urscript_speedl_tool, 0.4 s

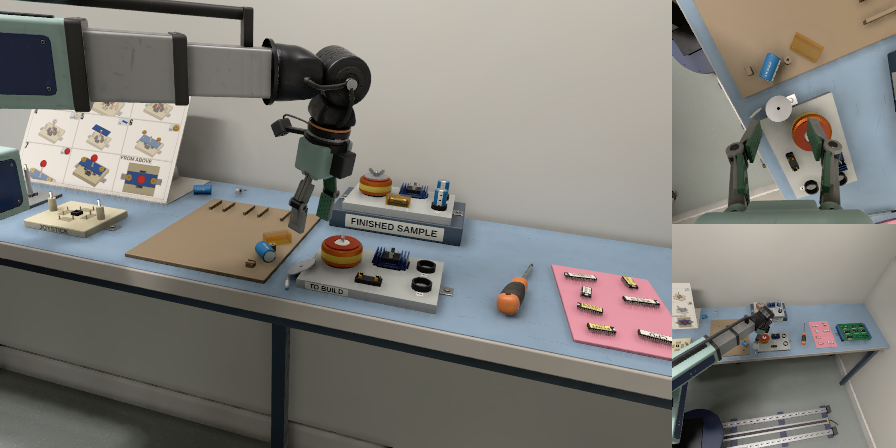R -24 287 724, -14 98 11, 59 -1 81, 58. Base. Camera 388, 2 38 93, 100 -6 0

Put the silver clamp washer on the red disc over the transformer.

speedl(in_tool([0.001, -0.013, 0.062, 0.13, 0.08, -0.53]), a=5)
rq_move(100)
set_base([0.000, 0.000, 0.000])
